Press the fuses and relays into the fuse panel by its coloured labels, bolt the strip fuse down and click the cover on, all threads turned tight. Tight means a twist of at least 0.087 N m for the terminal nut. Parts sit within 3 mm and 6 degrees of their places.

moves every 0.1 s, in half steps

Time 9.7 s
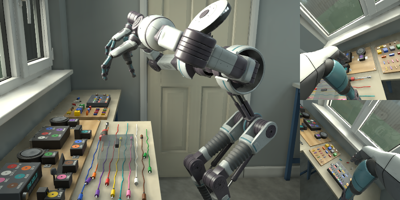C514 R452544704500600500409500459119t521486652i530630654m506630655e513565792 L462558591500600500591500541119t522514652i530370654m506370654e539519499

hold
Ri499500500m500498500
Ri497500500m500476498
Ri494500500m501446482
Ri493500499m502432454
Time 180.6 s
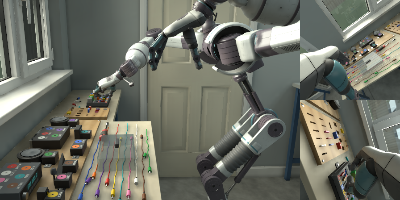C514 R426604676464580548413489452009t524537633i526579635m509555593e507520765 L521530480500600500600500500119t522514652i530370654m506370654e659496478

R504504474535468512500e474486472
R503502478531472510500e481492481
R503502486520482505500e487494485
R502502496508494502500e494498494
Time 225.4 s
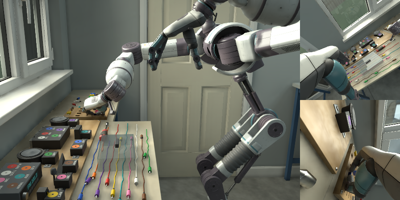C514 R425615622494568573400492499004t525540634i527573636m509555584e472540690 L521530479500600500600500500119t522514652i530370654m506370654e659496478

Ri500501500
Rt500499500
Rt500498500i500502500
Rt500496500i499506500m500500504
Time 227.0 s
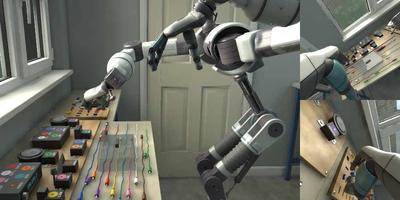C514 R425608620494587550400493500010t524536633i526580636m509554593e474539705 L521531479500600500600500500119t522514652i530370654m506370654e659496478

R499494522432498500500e548536635
R499494518444500499500e547536611
R499496510462500500500e535526574
R500500504482500499500
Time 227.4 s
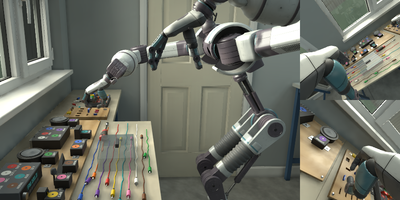C514 R425607622495599512400494502010t524536633i526580636m509554593e483545727 L521530480500600500600500500119t522514652i530370654m506370654e659496478

R500502500494500500500
hold
hold
hold
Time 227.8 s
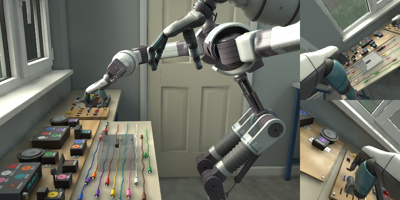C514 R425607622495599509400495502010t524536633i526580636m509554593e483546729 L521530479500600500600500500119t522514652i530370654m506370654e659496478

R500516500t500501500
R500534498
R500542498
R498536500i500500499
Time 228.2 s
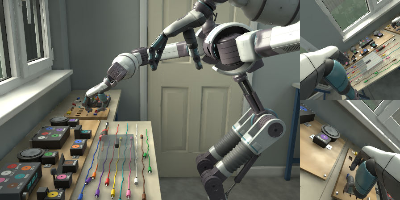C514 R425613622495599509400495502009t524537633i526580636m509554593e484549728 L521530479500600500600500500119t522514652i530370654m506370654e659496478

R500522500e500506496
hold
hold
hold
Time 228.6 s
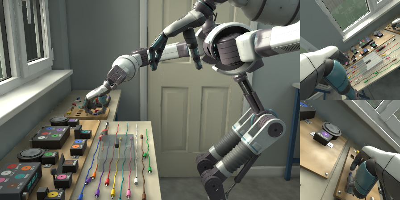C514 R425615622495599509400495502009t524537633i526580635m509554593e484550728 L521530479500600500600500500119t522514652i530370654m506370654e659496478

R500500502t500501500i500499500
Rt500504500i500495501
R500500504
Rt500504500i500495500
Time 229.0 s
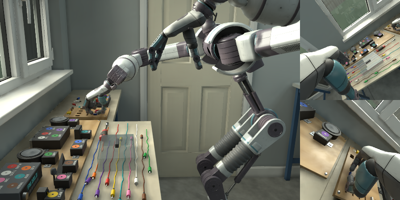C514 R425615622495599509400495502004t524540634i526575636m509554593e484550728 L521530480500600500600500500119t522514652i530370654m506370654e659496478

R500500502t500498500i501494500
R500500502i501494500
R500500504t500499499i500499499
Rt501504498i501497497m500500499
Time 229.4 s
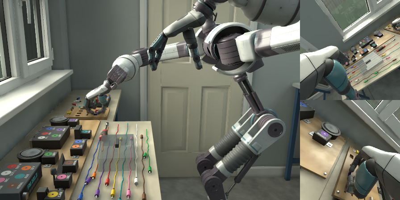C514 R425615623495599509400495502004t524539633i527572636m509554593e484550729 L521530479500600500600500500119t522514652i530370654m506370654e659496478

R502498502m500500496
R500490502t501505499i501496499
R500482500i500496499m500500496
R500474502t500506498i500495498m500500496
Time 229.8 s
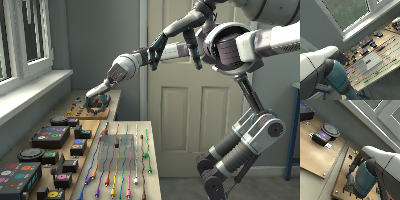C514 R425613623495599509400495502003t524540634i527572636m509554588e484549729 L521530479500600500600500500119t522514652i530370654m506370654e659496478

R500460508t500507497i501494497m500500496
R501450520i501493497m500500496e505470522
R501456552e519468547
R501472584t501509496i501492496m500500497e537478574
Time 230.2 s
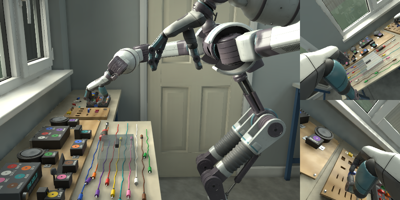C514 R425603631495599509400494502003t524540633i527572636m509555584e486544735 L521530479500600500600500500119t522514652i530370654m506370654e659496478

R499490606e551486587
R501498610e557488588
R501500610t501510496i502491495m500501498e563486586
R501500608e565488580
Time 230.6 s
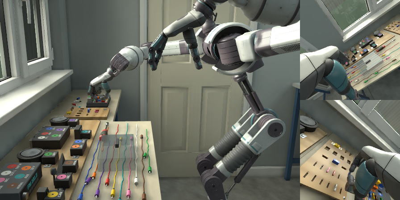C514 R425603654495599509400494502003t524540634i527572636m509555581e498541754 L521530480500600500600500500119t522514652i530370654m506370654e659496478

R499500608t501511495i502490494m500501498e567488576
R501502608e570488572
R501500610e572484569
R501498610
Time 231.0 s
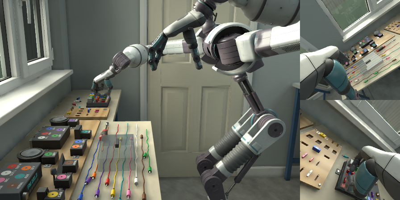C514 R425603678495599509400495502004t524540634i527572636m509556580e513538769 L521530480500600500600500500119t522514652i530370654m506370654e659496478

R501498610
R499500608i502490495m500500499
R500502604e569484546
R500502596e562482538
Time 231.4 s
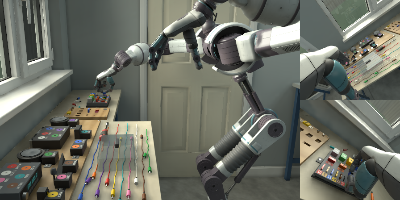C514 R425603701495599509400495502004t524540634i527572636m509556579e529536781 L521530480500600500600500500119t522514652i530370654m506370654e659496478

R500510566
R500520534
R501518512
hold
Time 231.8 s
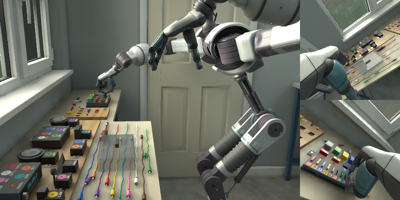C514 R425606708495599509400495502004t524540634i527572636m509556579e535536784 L521530479500600500600500500119t522514652i530370654m506370654e659496478

hold
hold
R500500500
R498502500498500500500
R498510502488500499500
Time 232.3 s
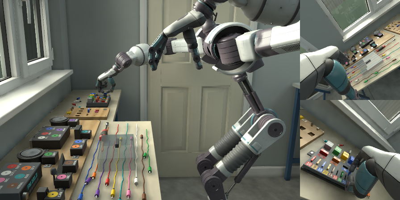C514 R425606707495600507400495502004t524540634i527572636m509556579e535536785 L521530479500600500600500500119t522514652i530370654m506370654e659496478

R500518504480500499500
R502520504484500499500
R502516502
R500508498
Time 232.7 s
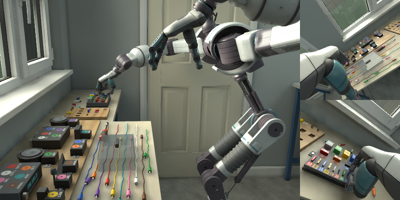C514 R425609708496600499400496503004t524540634i527572636m509556579e538537786 L521530480500600500600500500119t522514652i530370654m506370654e659496478

hold
hold
hold
R500508502t502513494i502488494
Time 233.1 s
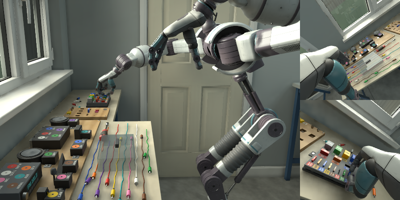C514 R425609708496600498400496503003t524540633i527572636m509556579e538537786 L521530479500600500600500500119t522514652i530370654m506370654e659496478

R500512502t502515493i502487493
R500514502i503486493
R500518502
R500522502
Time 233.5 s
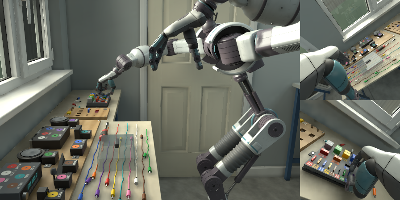C514 R425610708495600498400495503003t524540633i528573636m509556579e538537786 L521530479500600500600500500119t522514652i530370654m506370654e659496478

R500526502
R500528502
R502528502
R502526502
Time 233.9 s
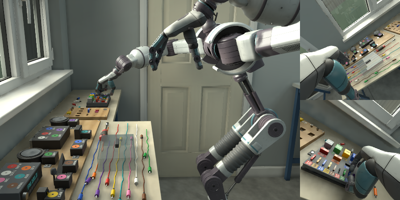C514 R424612708495600498400495503004t523540633i528572635m509556579e538538786 L521530479500600500600500500119t522514652i530370654m506370654e659496478

R502522500
R502510500
R502498498
R500496498
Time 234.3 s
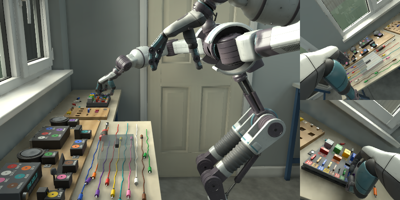C514 R425611708496600498400496503003t523540633i528572636m509556579e538538786 L521530480501600500600499500119t522514652i530370654m506370654e659496478

hold
hold
R500498498t502512495i501489494
R500496498t501504498i500496498
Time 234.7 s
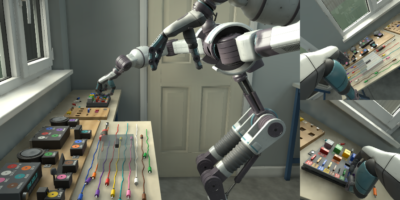C514 R425611708496600499400496503003t523540634i528572636m509556579e538538786 L521530480500600500600500500119t522514652i530370654m506370654e659496478

R500494498t500499500i501500500
R500488500i500501500
R500480500t500498500e500486502
R502476498500498500500t500497500i499504500m500499503
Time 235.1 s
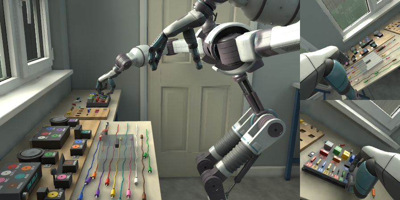C514 R425608708495600499400495502005t523539634i528573636m509556579e538537786 L521530479500600500600500500119t522514652i530370654m506370654e659496478

R497470484502490500500t501495499i499507499m500499507
R494470466502480500500t501493500i498510499m500498509
R486480435502462502500t501495500m500499509
R481494411504446504500t501498500m500500507
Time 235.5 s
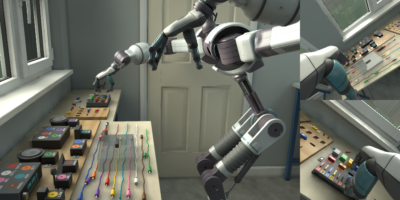C514 R423603698494600499402494481015t524533633i526582635m509554589e535535785 L521530480500600500600500500119t522514652i530370654m506370654e659496478

R480500399506438504500e444498468
R480500399506436504500e440494464
R480500399504436504500e438498460
R480500397504436504500m500500501e431498452
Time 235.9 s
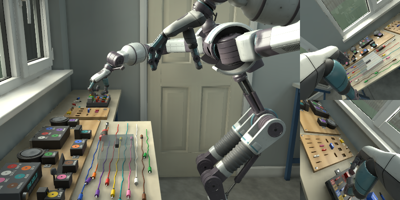C514 R419603676491600501422493438015t524533633i526583635m509554592e522535777 L521530479501600500600499500119t522514652i530370654m506370654e659496478

R480500397504436504500e427498445
R480500397504436504500
R480500397504436504500
R482500397504438504500
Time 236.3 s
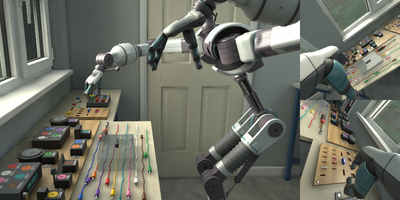C514 R415603653487599499459494409015t524533633i526583635m509554593e506536764 L521530480501600500600499500119t522514652i530370654m506370654e659496478

R484502403504440502500
R485502411504444502500e437520420
R488506435502460504500e454510439
R494510464502478502500e476512464
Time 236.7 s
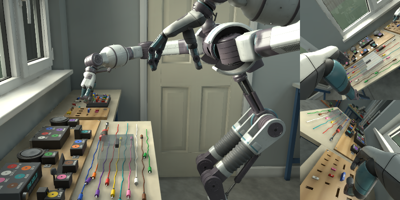C514 R412604637486599497493496400015t524533633i526583635m509554593e493540748 L521531479501600500600499500119t522514652i530370654m506370654e659496478

R499510488502490500500e491512483
Re498502496
hold
hold
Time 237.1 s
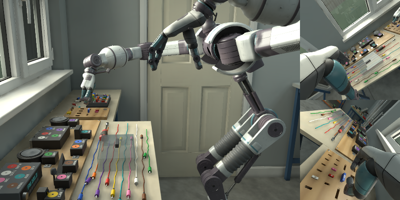C514 R412604636486599497496497400015t524533633i526583635m509554593e492541746 L521530480500600500600500500119t522514652i530370654m506370654e659496478

R500510500
R500522500
R500530500
R500530500
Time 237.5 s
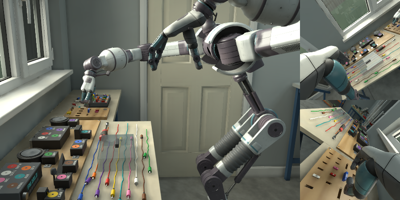C514 R412609636486599497496497400015t524533633i526583635m509554593e492543745 L521530479500600500600500500119t522514652i530370654m506370654e659496478

R500530500
R500524500500500502500
R500512500
hold
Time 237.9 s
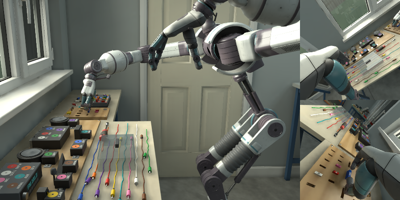C514 R412613636485599497496497400015t524533633i526583635m509554593e493546745 L521530479500600500600500500119t522514652i530370654m506370654e659496478

hold
Rt500503500i501496500
Rt500505500i501495500
hold
Rt500498500i500495500
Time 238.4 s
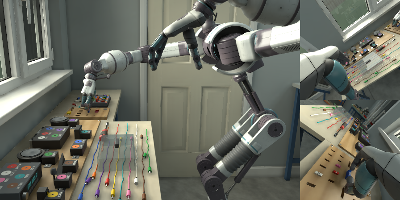C514 R412613636485599497496496400010t524536633i526579635m509554593e493546745 L521530480500600500600500500119t522514652i530370654m506370654e659496478

Rt500500499i500498499
Rt500502499i500497499m500500498
R500500500t500504499i500498499m500500496
R500494500i500497499
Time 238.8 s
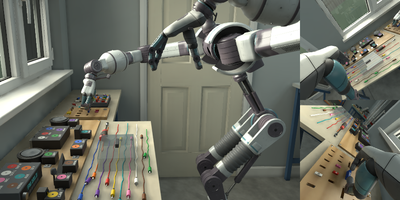C514 R412613636486599497496497400011t524535633i526578635m509554590e493546745 L521530479500600500600500500119t522514652i530370654m506370654e659496478

R500484500t501505499i501496499m500500496e498486502
R500472500t501505498i501495498m500500497e498478504
R500458502t501506498i501494498m500500497
R502446508
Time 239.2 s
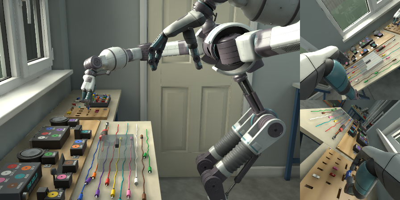C514 R412606636485599497496497400010t524535633i526578636m509554586e492542746 L521530479500600500600500500119t522514652i530370654m506370654e659496478

R500446526t500507497i501493497m500500498
R503452554
R503468580t501509497i502492497m500501497e535484548
R504486598i502491496e545490555
